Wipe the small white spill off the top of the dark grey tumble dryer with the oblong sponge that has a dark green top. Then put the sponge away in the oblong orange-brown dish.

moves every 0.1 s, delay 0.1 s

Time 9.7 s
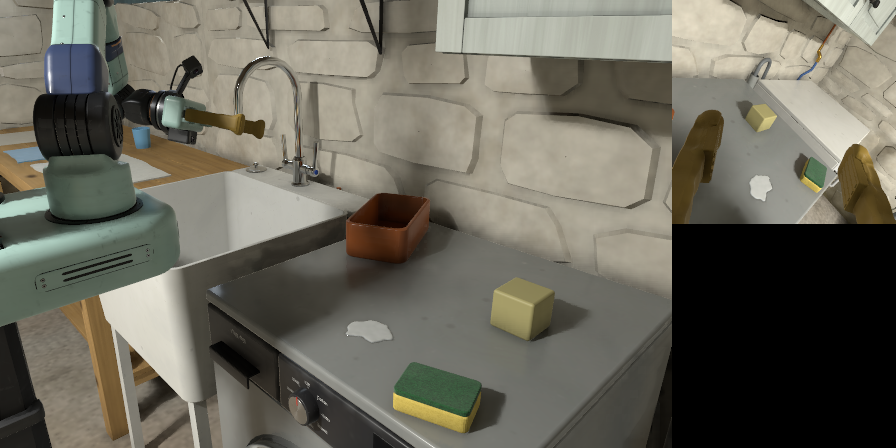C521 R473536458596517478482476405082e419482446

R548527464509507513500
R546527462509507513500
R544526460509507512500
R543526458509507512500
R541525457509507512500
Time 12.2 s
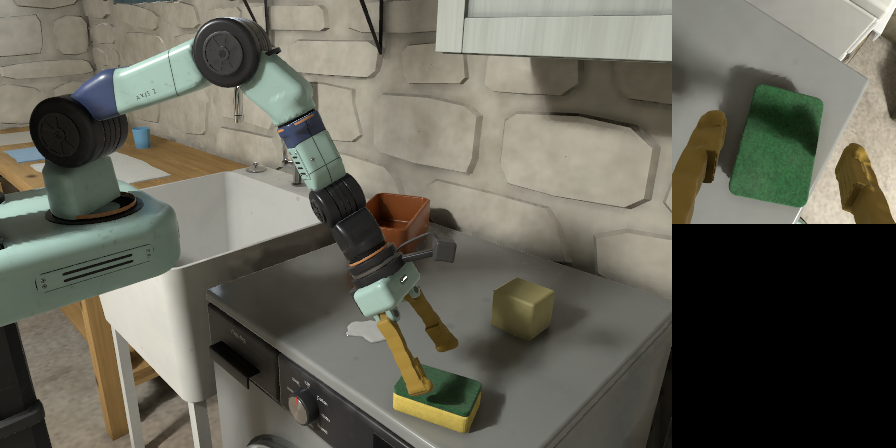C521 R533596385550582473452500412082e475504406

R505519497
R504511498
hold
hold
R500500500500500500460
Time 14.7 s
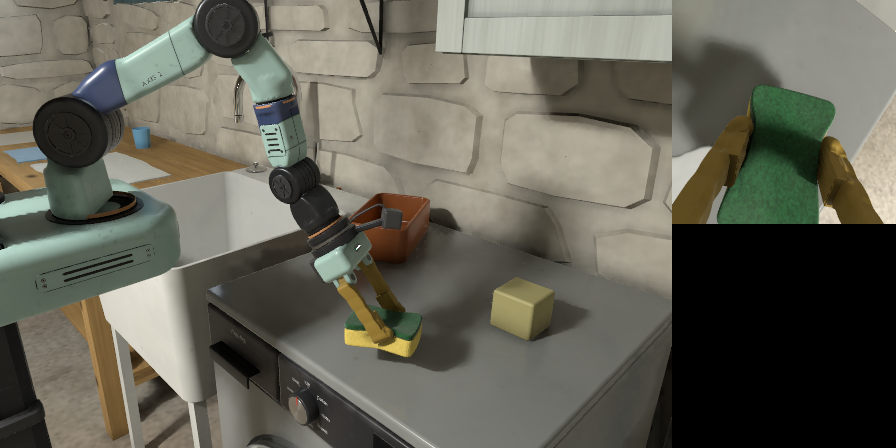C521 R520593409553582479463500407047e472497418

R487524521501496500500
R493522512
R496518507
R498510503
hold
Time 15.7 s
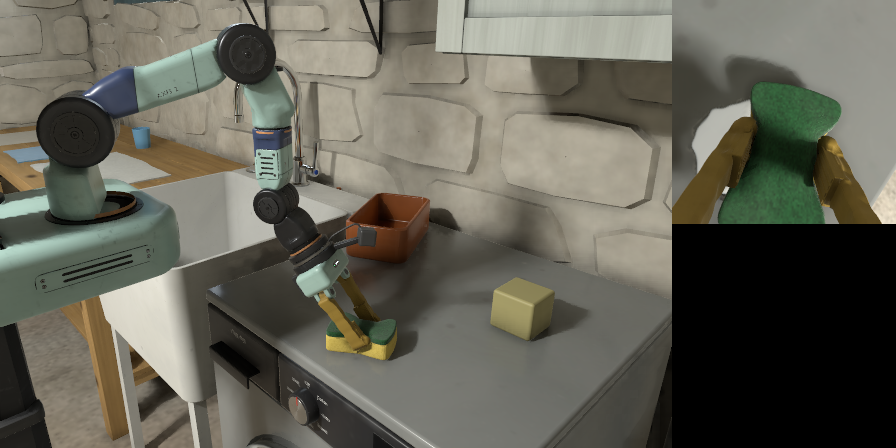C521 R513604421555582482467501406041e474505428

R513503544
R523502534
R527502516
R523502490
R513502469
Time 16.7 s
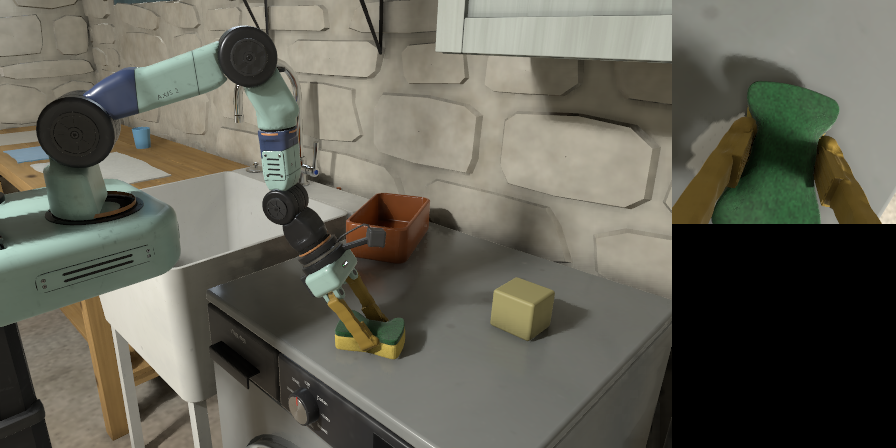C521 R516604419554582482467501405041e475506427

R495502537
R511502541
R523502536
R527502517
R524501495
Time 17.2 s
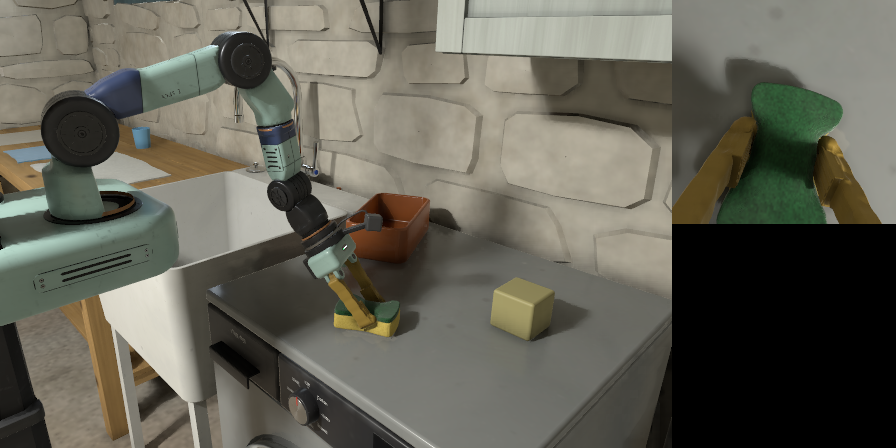C521 R519604435554582481467500406041e471508438

R513501472
R500502458
R484502459
R474502471
R474502495
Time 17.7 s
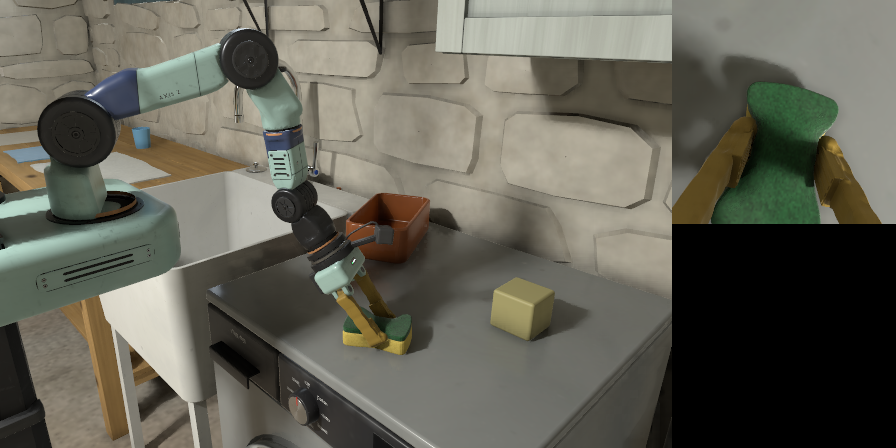C521 R519604420554582482468501405041e475507428

R481502517
R495502534
R509502543
R521502537
R527502521
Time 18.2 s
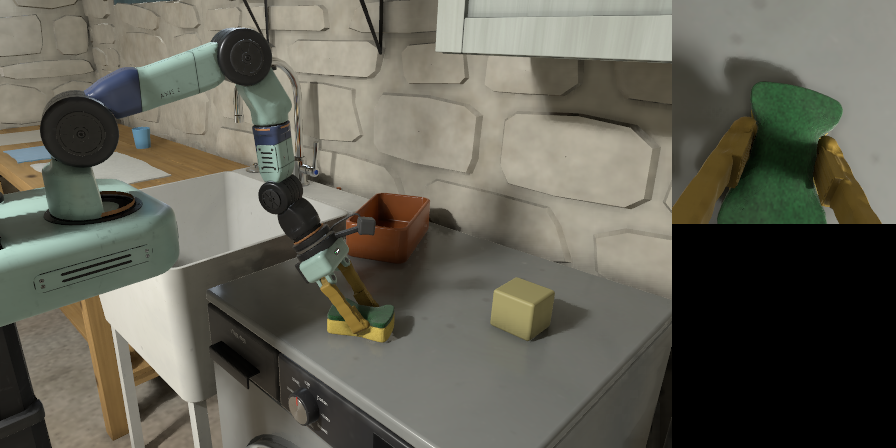C521 R516604432554582481467500406041e472507436

R524501496
R516501474
R501501460
R486502457
R476502471
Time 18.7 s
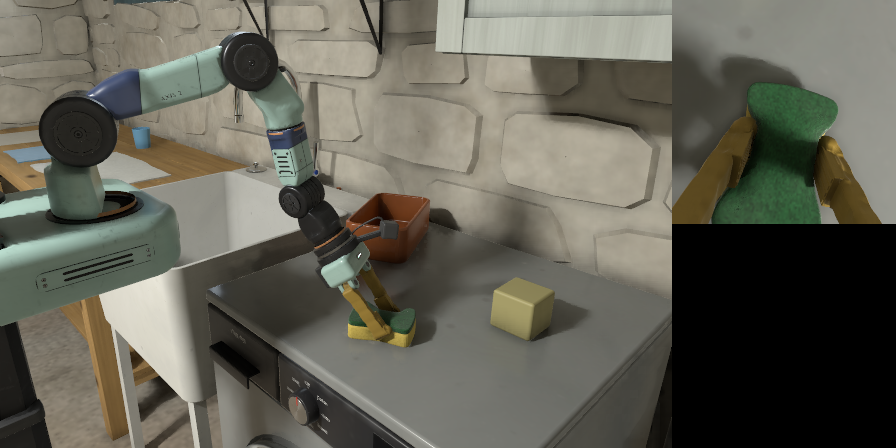C521 R522604424554582482468500405041e474508431

R473502491
R481502515
R492502533
R507502541
R520502539
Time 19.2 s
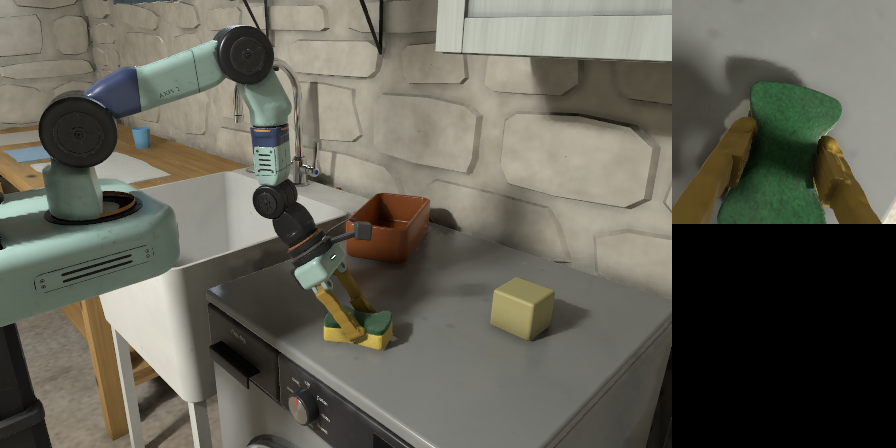C521 R513604427555582481467500406041e473506433

R526502522
R526501501
R517501477
R504502460
R488502458
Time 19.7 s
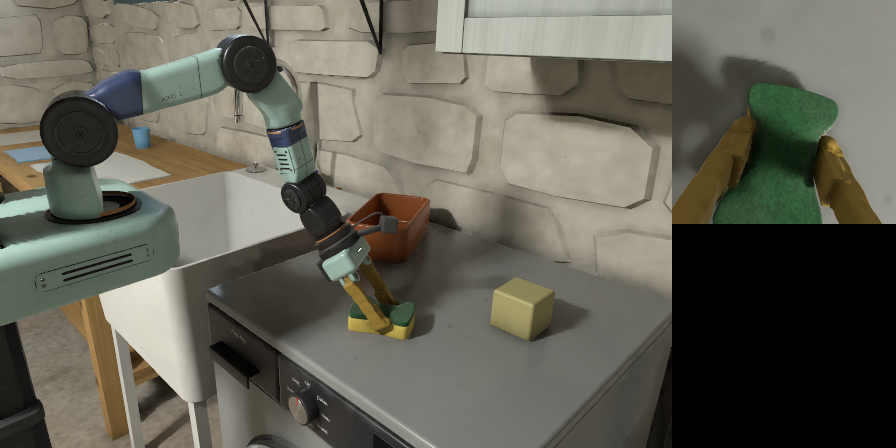C521 R523604429554582481467500405041e473509434

R476502467
R473502488
R478502511
R492502531
R505502542
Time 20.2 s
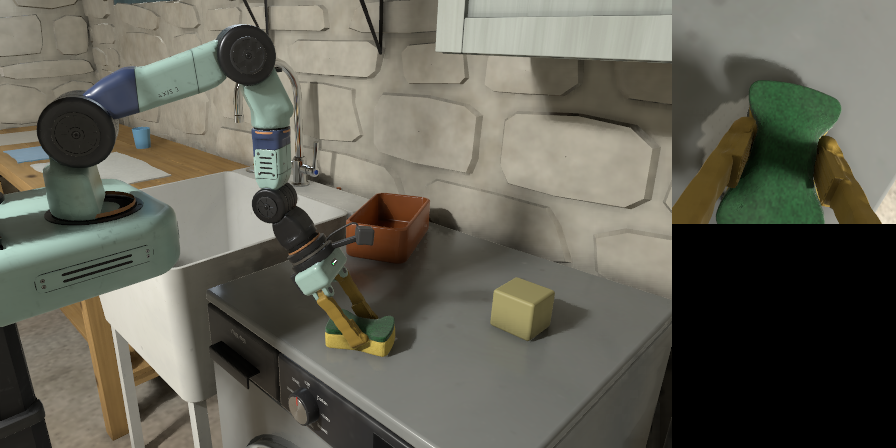C521 R513604422555582482467501406041e474506430

R518502539
R526502526
R525501503
R519501480
R505501463
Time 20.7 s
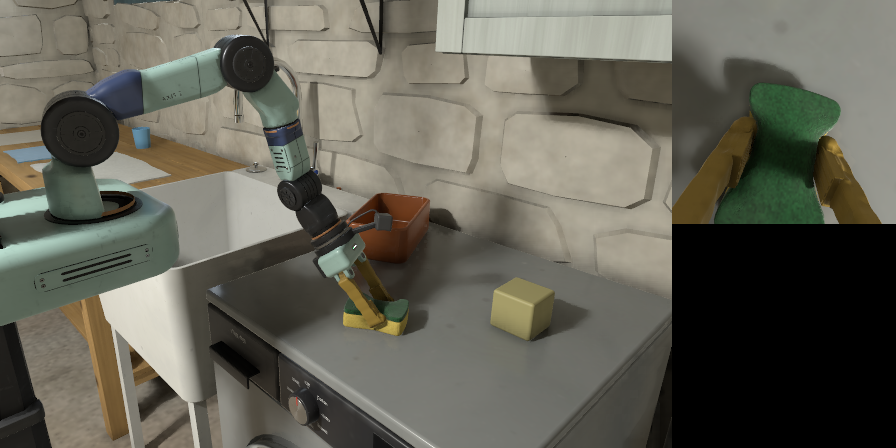C521 R522604433554582481467500406041e472509437

R490502456
R478502467
R473502484
R478502509
R488502529
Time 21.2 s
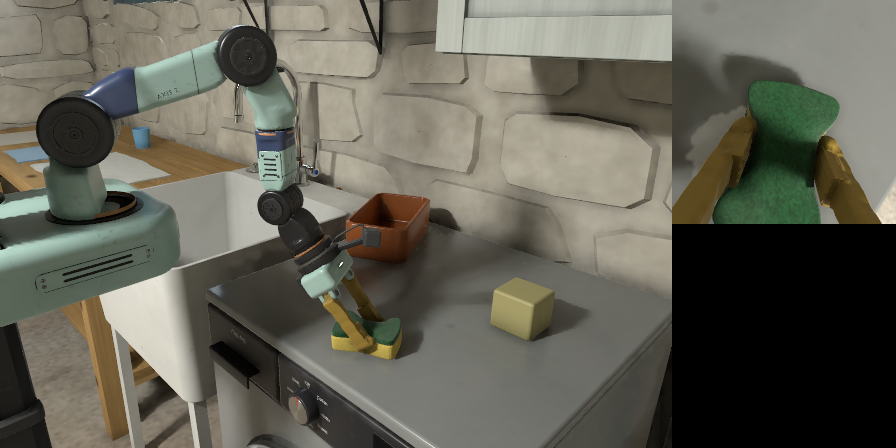C521 R514604419555582482468501405041e475506427

R504502540
R517502541
R525502527
R527502507
R519501483
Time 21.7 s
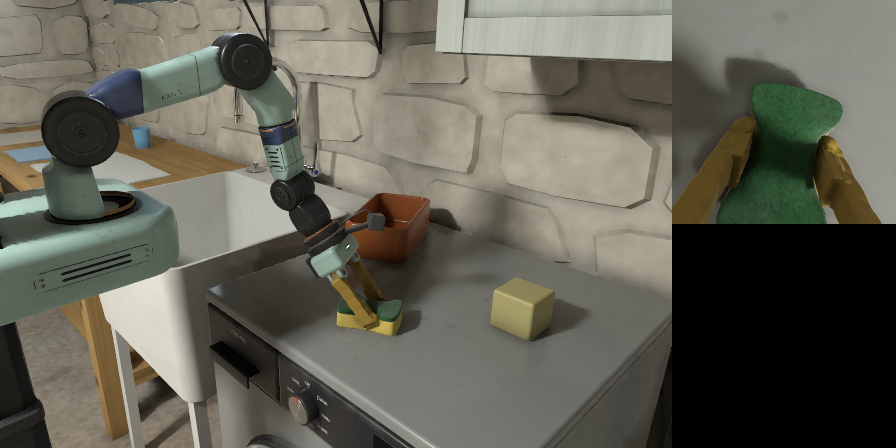C521 R520604435554582481467500406041e471508438

R507501464
R492502457
R479502462
R474501483
R476502505
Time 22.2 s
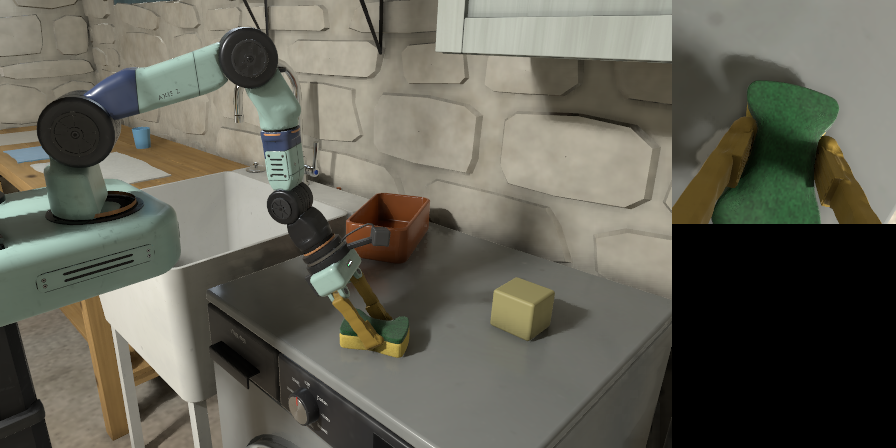C521 R517604419554582482468501405041e475506427

R488502527
R501502540
R515502541
R525502531
R526502509
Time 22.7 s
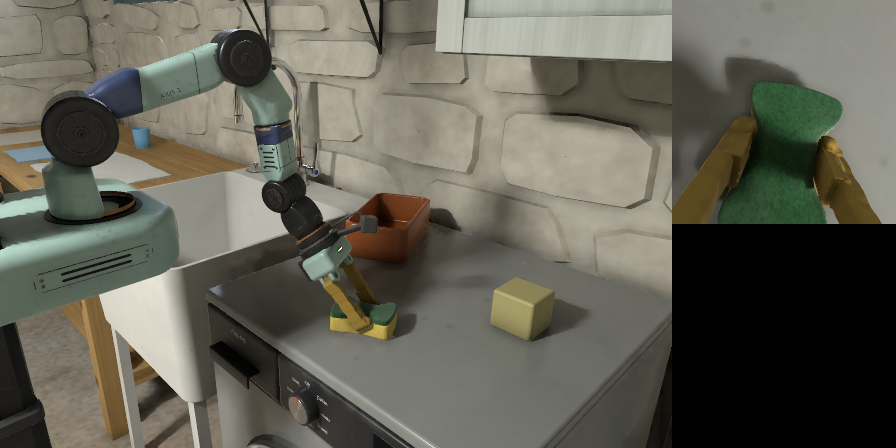C521 R517604433554582481467500406041e471507437

R521501486
R508501464
R494502452
R479502456
R471502467
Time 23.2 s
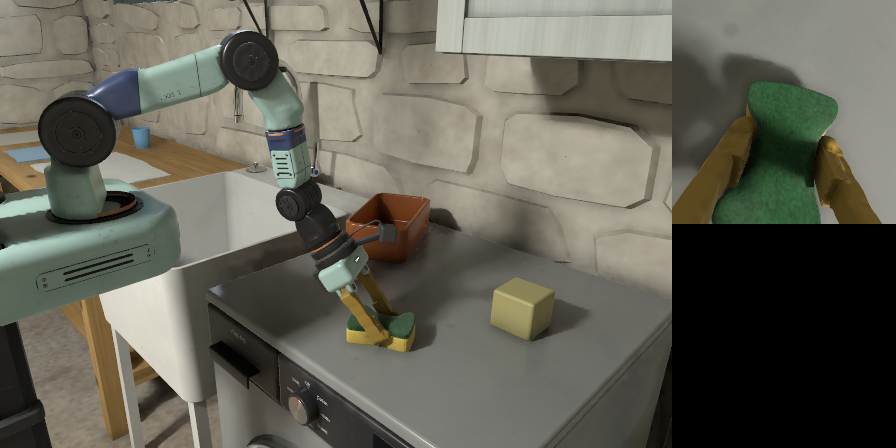C521 R520604421554582482468501405041e475507429

R479502482
hold
hold
R499502499
R498502502
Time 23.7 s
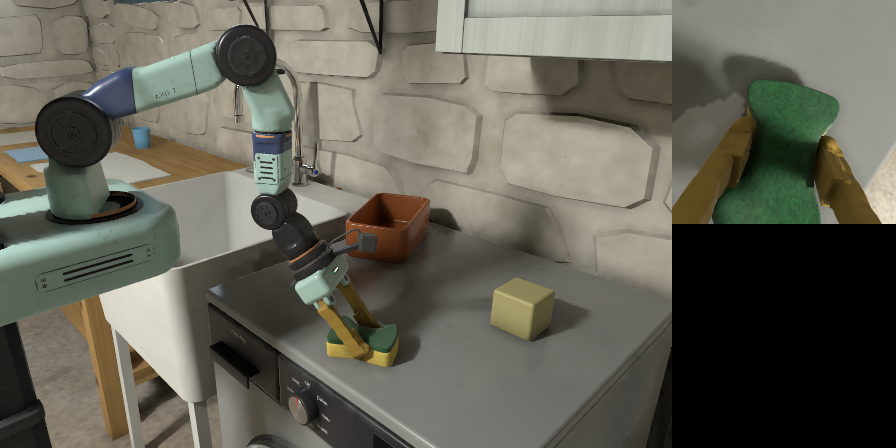C521 R514604415555582482467501405041e475505424

R494501516
R493502532
R502502545
R514502549
R524501538
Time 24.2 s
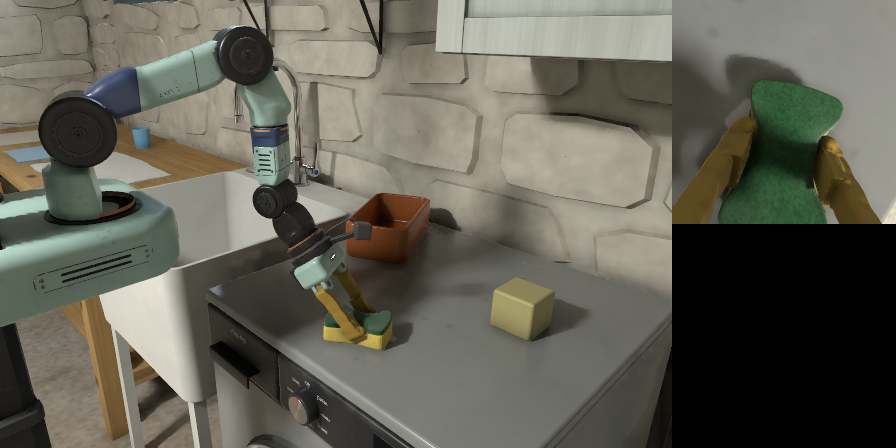C521 R514604428554582481467500406041e473506434

R528501519
R523501493
R513502471
R499502459
R485502458
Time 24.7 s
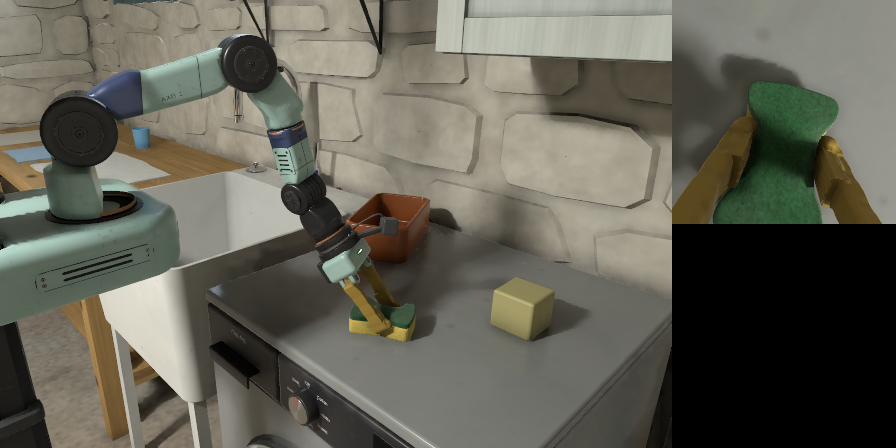C521 R523604428554582481467500405041e474508434

R475501473
R473501494
R482502518
R494502535
R509502541
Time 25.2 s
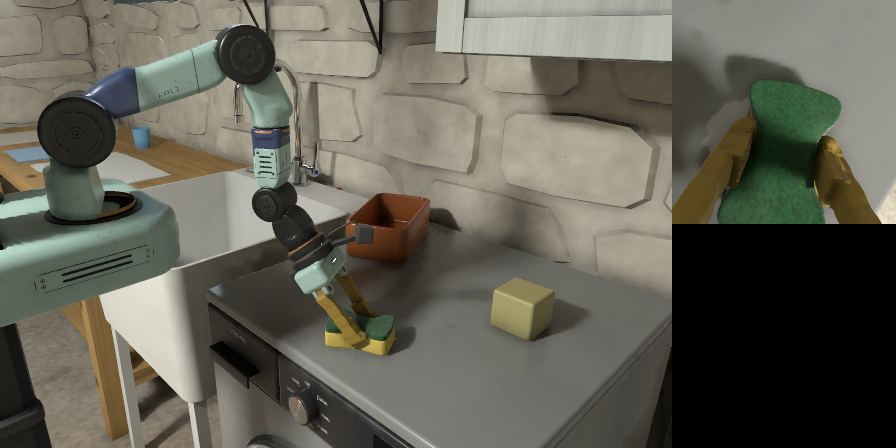C521 R513604424555582481467501406041e474505430

R521502537
R526502520
R525501498
R515501475
R502501460
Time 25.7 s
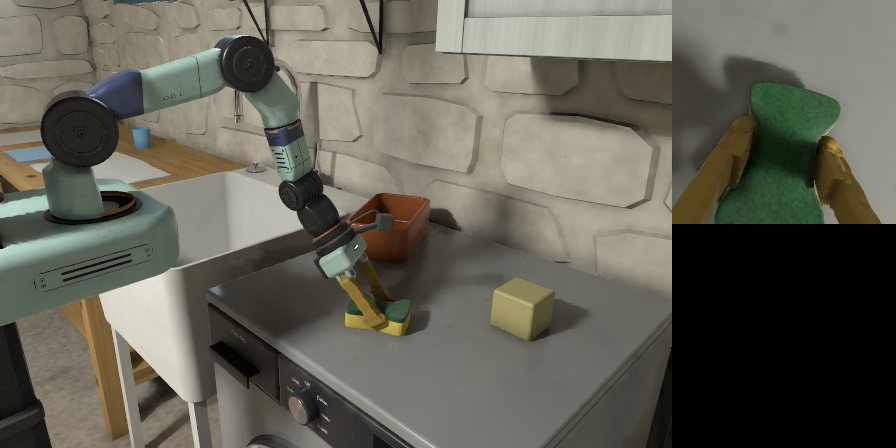C521 R522604433554582481467500406041e472509437

R487502459
R476502468
R474502490
R479502513
R492502532
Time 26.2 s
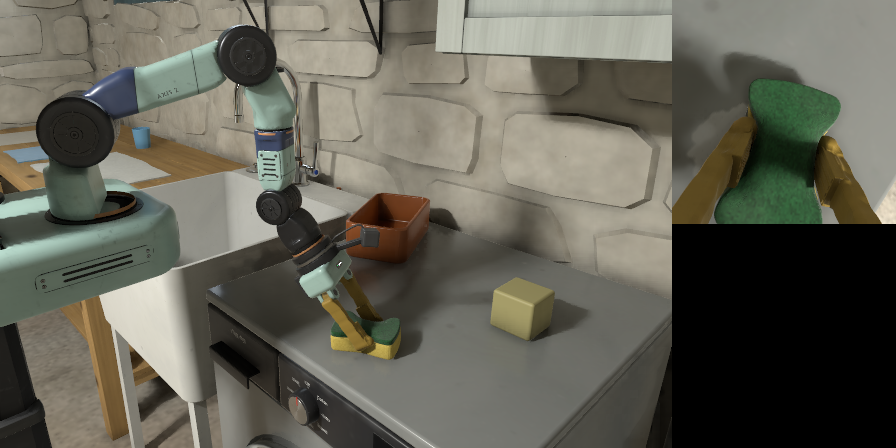C521 R514604420555582482467501405041e475506428

R506502542
R519502538
R526502525
R525501501
R519501479
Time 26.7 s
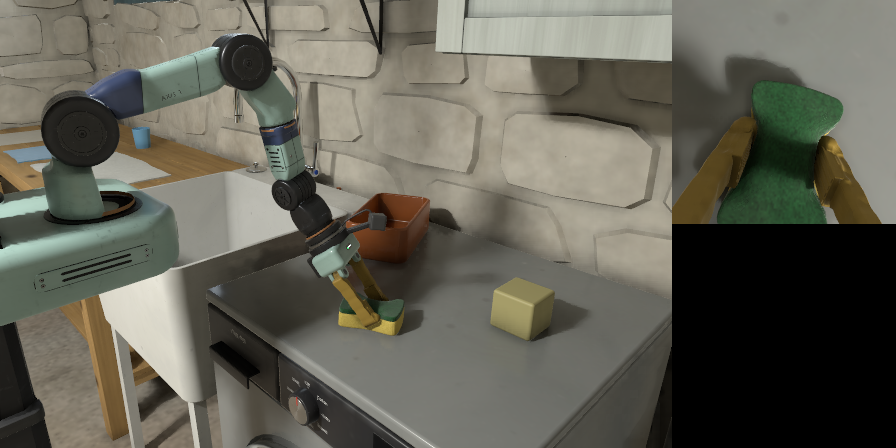C521 R520604435554582481467500406041e472508438

R505501463
R490502457
R477502467
R472501485
R478502509
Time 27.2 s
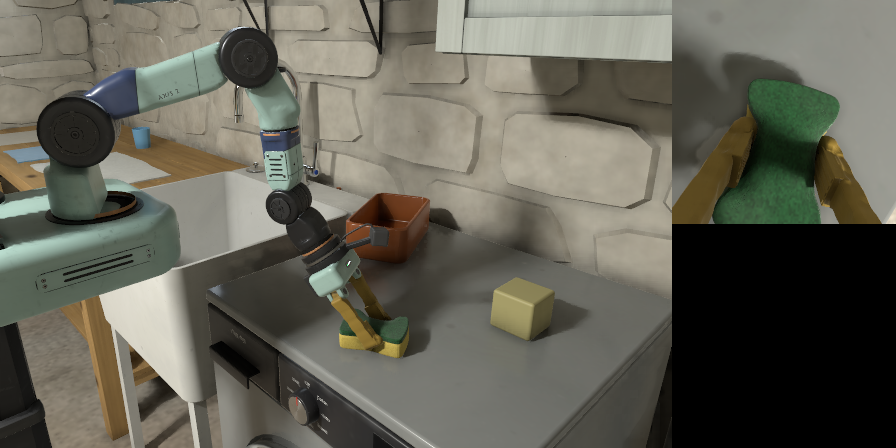C521 R517604419555582482468501405041e475506427

R489502529
R504502540
R517502541
R525502527
R527501507
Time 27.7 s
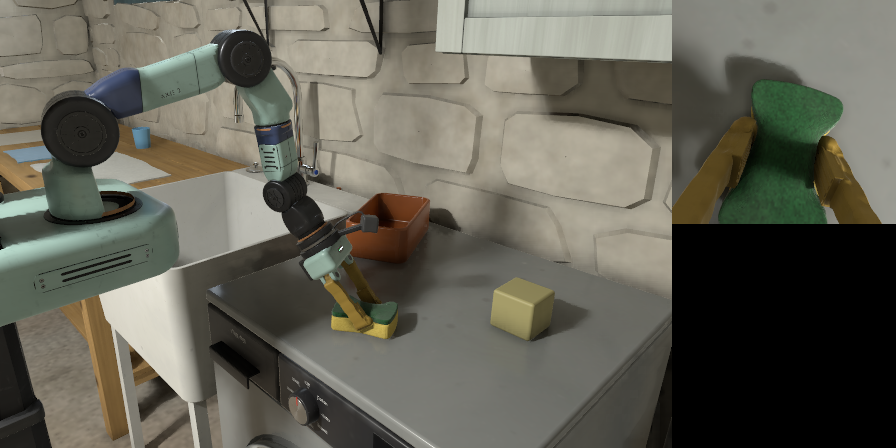C521 R517604434554582481467500406041e471507437

R519501483
R507502464
R492502458
R480501462
R474501482
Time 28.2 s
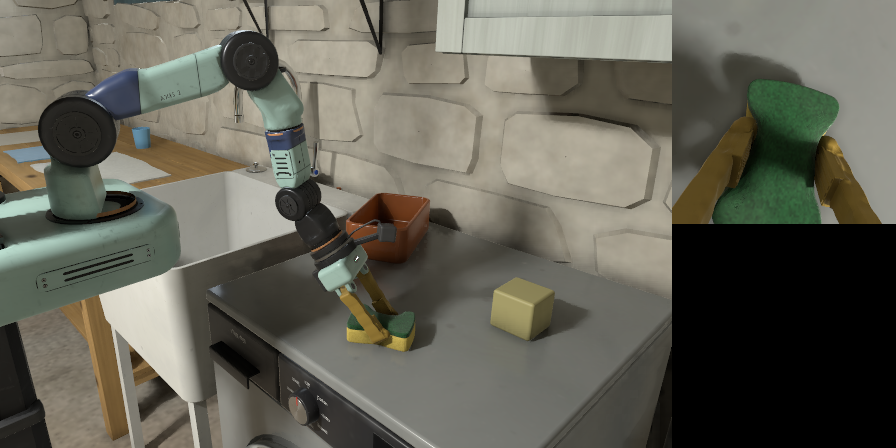C521 R520604422554582482468501405041e475507430

R476502504
R487502526
R500502540
R515502541
R525502532
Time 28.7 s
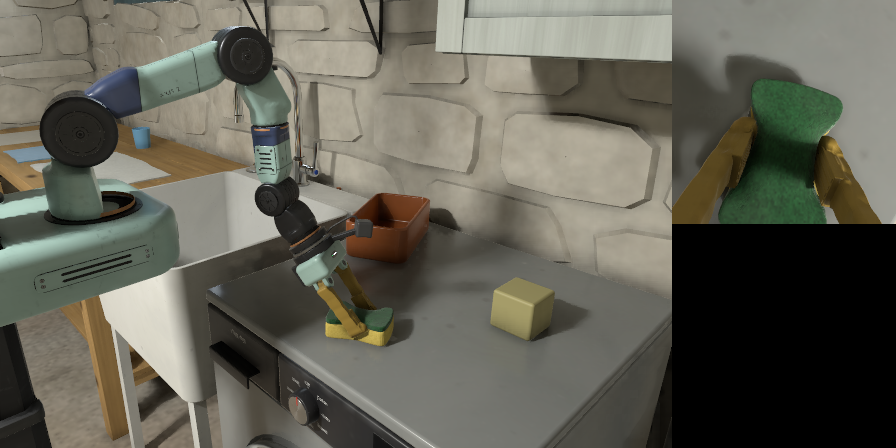C521 R514604430554582481467500406041e472506435

R526502510
R522501488
R509501467
R495501456
R481502462
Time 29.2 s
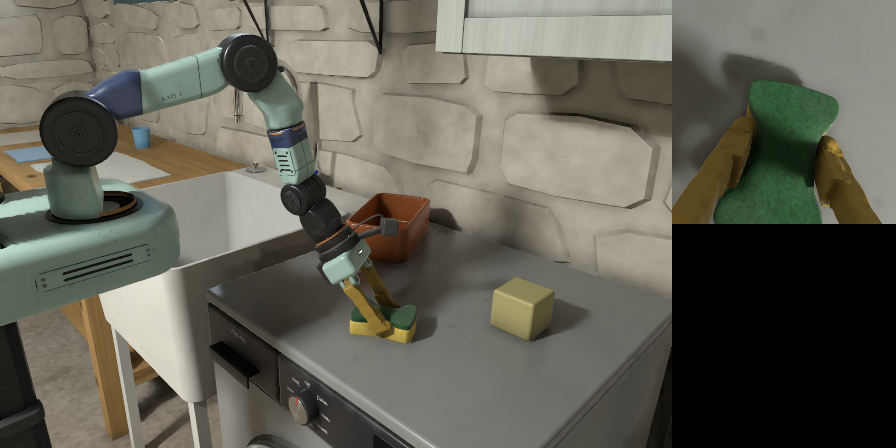C521 R522604427554582481468500405041e474508433

R474502477
R476502501
R484502523
R498502537
R512502542
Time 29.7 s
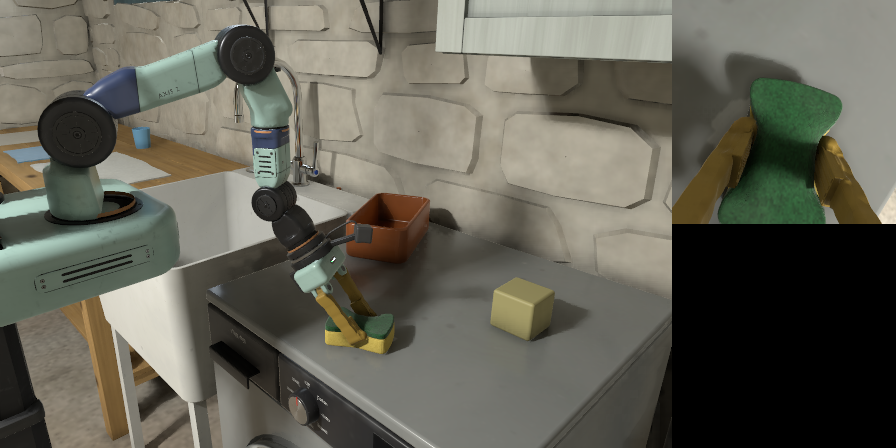C521 R513604425555582481467500406041e473506431

R523501533
R527501517
R522501492
R512502470
R498502458
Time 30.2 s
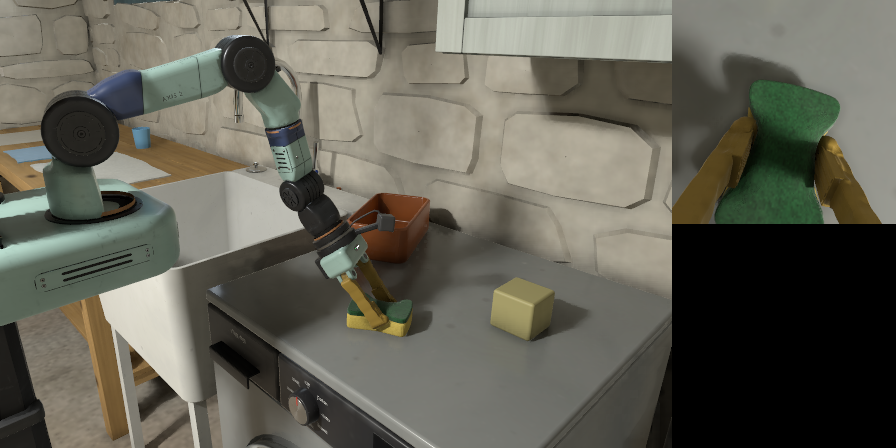C521 R522604432554582481467500405041e473509436

R484501458
R475501475
R473502496
R483502522
R495502542
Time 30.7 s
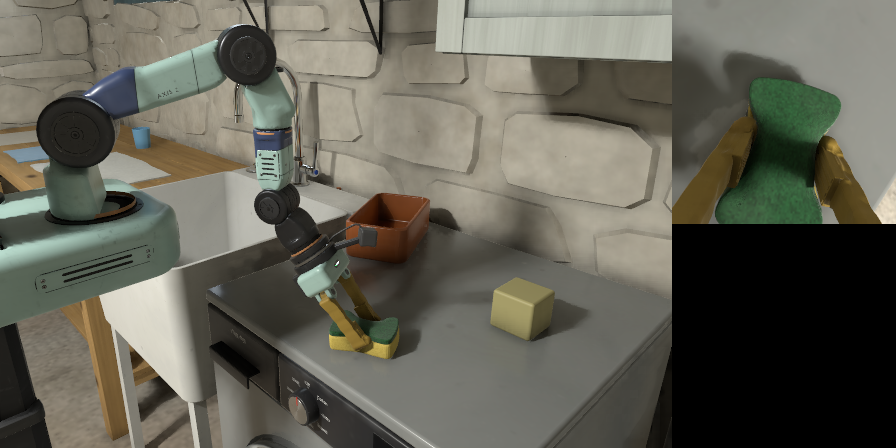C521 R513604421555582482467501405041e474505428

R509502550
R519502548
R516502531
R507501513
hold
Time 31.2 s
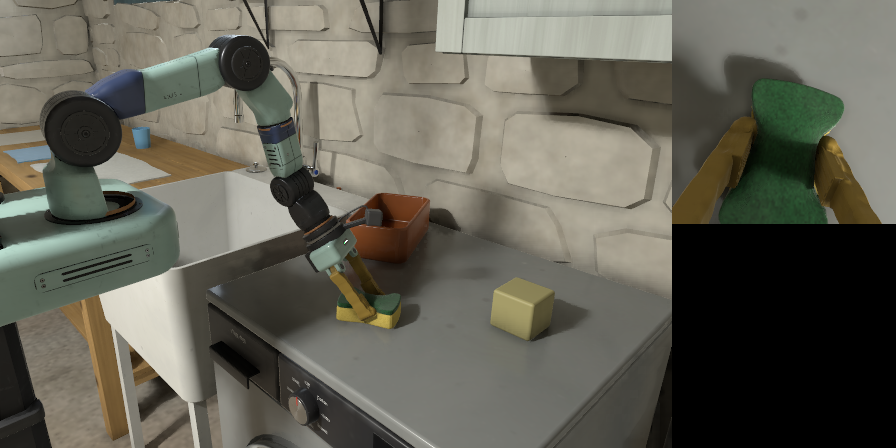C521 R518604440554582480467499406041e470509441

hold
R503490513501498501500
R505478523502495501500
R506473527503489501500
R505472526504484501500
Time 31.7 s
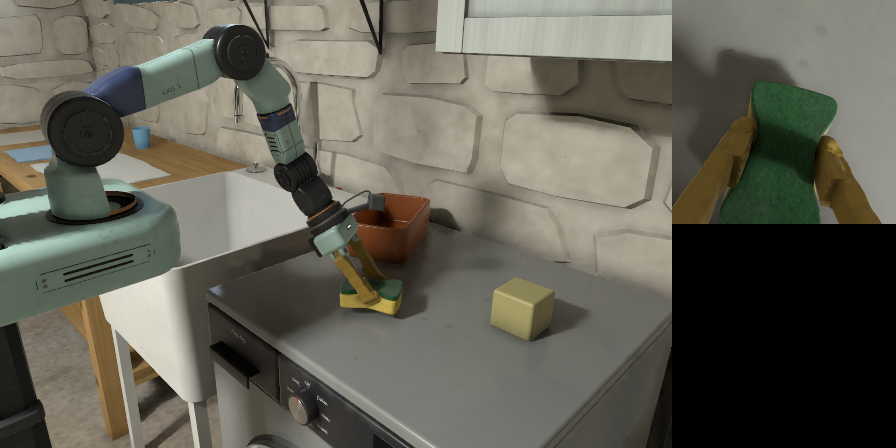C521 R519598446554583485472501404041e468505442

R504471526505482501500
R504472526504481500500
R505473526504480499500
R505474527504480498500
R505477528503481497500
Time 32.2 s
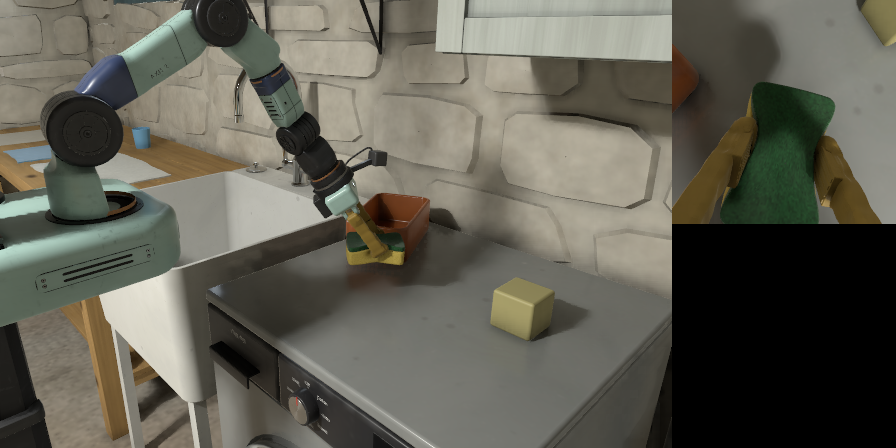C521 R521583460555583510506508401041e463495438

R506481530502481497500
R506485532502481497500
R506489532502481497500
R506493533501480497500
R506495534501480496500
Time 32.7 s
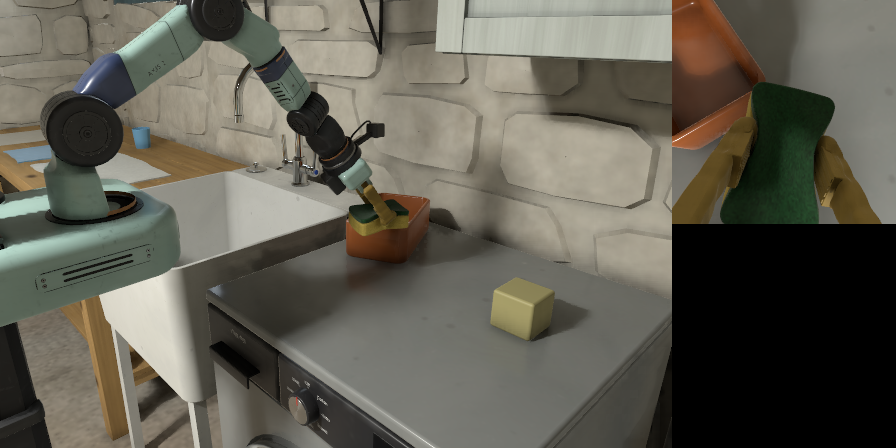C521 R524576476552579532541510409041e462493438

R506497534501481495500
R506498533501481495500
R506499533501481494500
R506500532501481494500
R505501531501482493500
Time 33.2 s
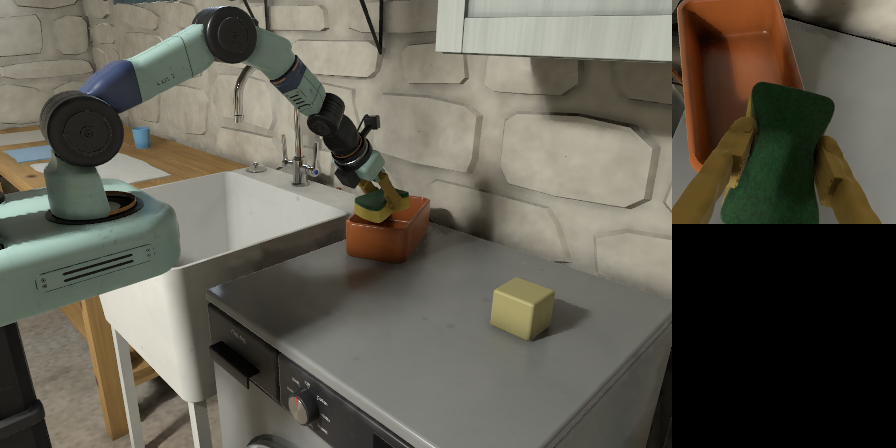C521 R526575493545575549570504429041e466500441

R505501531501483492500
R505502529501485493500
R505503525501488494500
R504503515
R502501506501498499500
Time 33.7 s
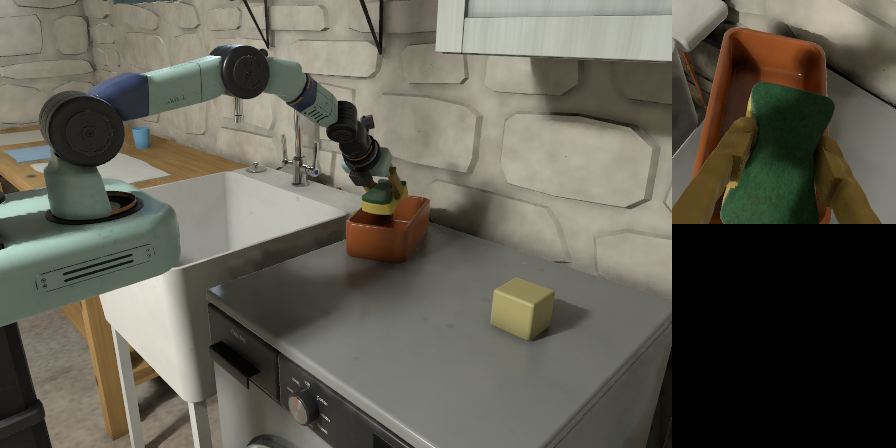C521 R529576508538570560587495450041e469512445

hold
hold
R500512501501500499500
R500525502502499499500
R501532502502499499500
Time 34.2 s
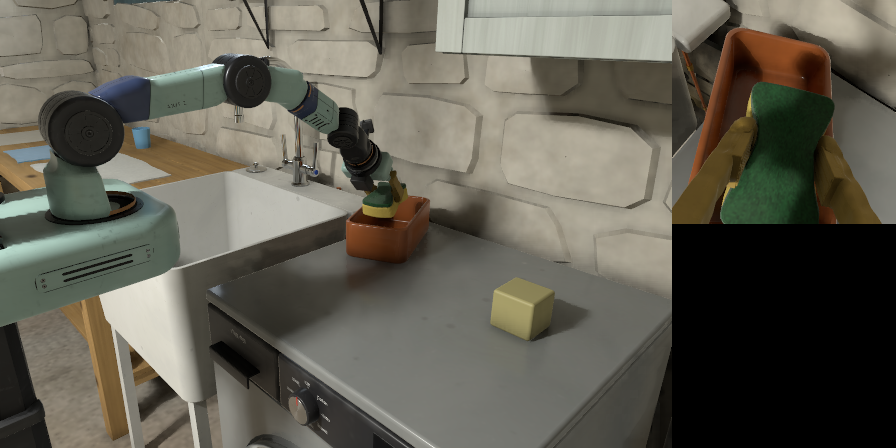C521 R529580508538569562587495451041e469515445

R501533501
R500530500
R500525500
R500518500
R500513500
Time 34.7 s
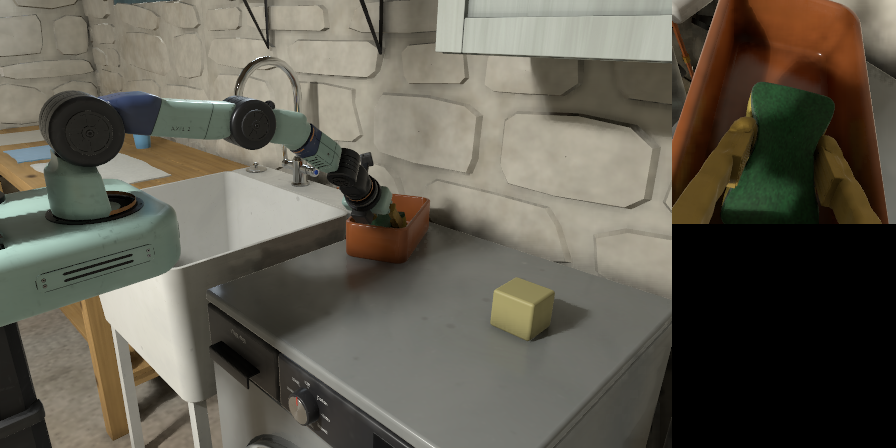C521 R529595509538568563588495452041e470530446

R500507500
hold
hold
hold
R500500500500500500532
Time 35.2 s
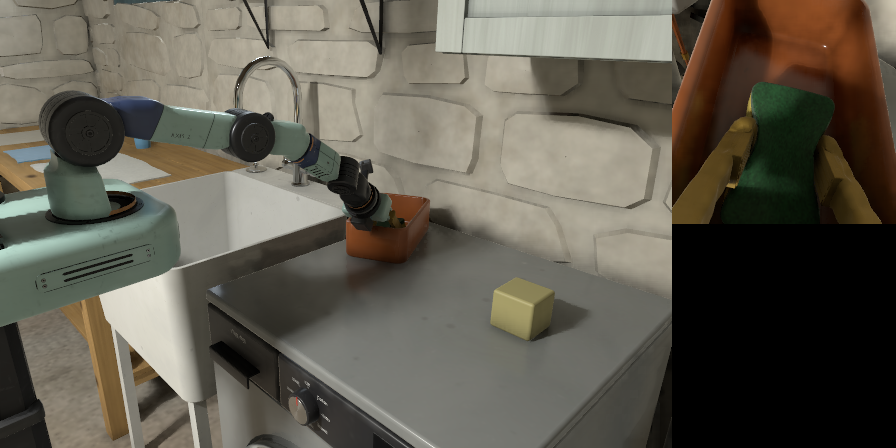C521 R529598509538568563588495452041e469535445

hold
hold
hold
hold
hold
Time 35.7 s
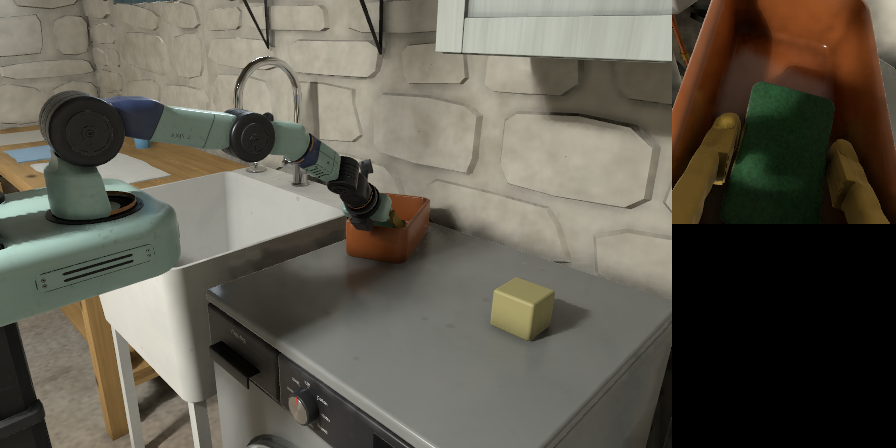C521 R529598509538568563588495452073e469535445

hold
hold
hold
hold
R500486499
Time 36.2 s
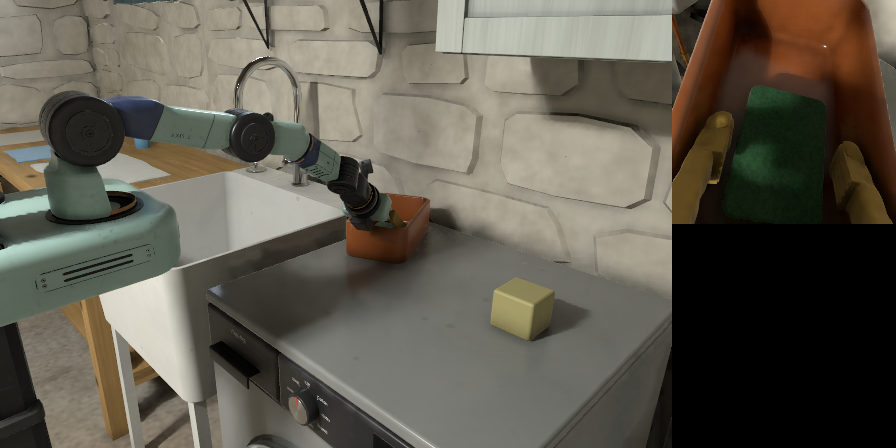C521 R529598509538568563588495452073e469535445

R500471499
R499460497
R496456494
R493458488
R490464483
